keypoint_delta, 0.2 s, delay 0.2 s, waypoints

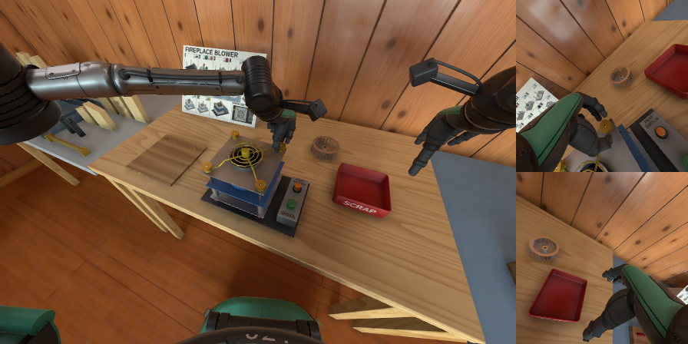R 348 261 275, 0 100 0, 63 0 78, 96, tips 15 -12 123, 21 106 124, 4 106 125, -13 107 122, -28 104 102. L 63 314 379, -1 100 1, -51 0 -86, 34, tips 14 -22 124, 24 -71 125, 7 -71 125, -10 -41 65, -22 -40 57. Base. Head 4 41. Camera 481, -1 75 66, 100 1 0

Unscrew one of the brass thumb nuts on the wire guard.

R500500500 L499500502483501511521500488t500500500i500500500m500499500r500500501l500500501 B500500500
